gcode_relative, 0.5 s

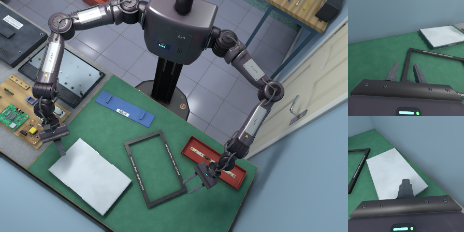R 714 -289 122, 59 53 -61, 67 -75 0, 0. L 675 284 128, 61 -53 -58, -66 -76 0, 40. Base. Camera 940 84 1331, -43 3 -90, -29 94 17

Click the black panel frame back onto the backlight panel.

T1 G91 G1 X0.3 Y1.5 Z0.3
T2 G91 G1 X0.2 Y1.5 Z-0.6 A0.0 B0.0 C0.0 S39.7
M100 (base) 13.5 40.9 -9.0
